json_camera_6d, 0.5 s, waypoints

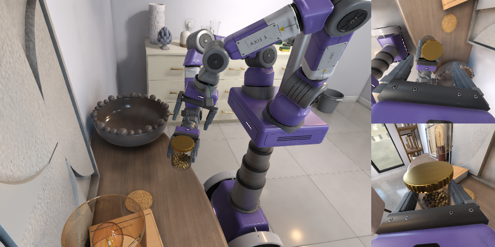R -15 115 829, -20 68 -71, -98 -16 12, 78. L 17 -11 743, -28 74 61, -95 -30 -7, 94. Camera 725, 7 -83 -56
{"right": {"position": [-0.015, 0.115, 0.829], "rotation": [0.032, -0.720, -0.693, -0.979, -0.162, 0.123], "gripper": 0.078}, "left": {"position": [0.017, -0.011, 0.743], "rotation": [-0.133, 0.598, -0.791, -0.951, -0.302, -0.069], "gripper": 0.094}}

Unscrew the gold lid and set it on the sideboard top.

{"right": {"position": [-0.015, 0.114, 0.829], "rotation": [0.033, -0.721, -0.692, -0.979, -0.161, 0.121], "gripper": 0.068}, "left": {"position": [-0.004, 0.015, 0.771], "rotation": [-0.735, 0.310, -0.603, -0.664, -0.507, 0.549], "gripper": 0.094}}
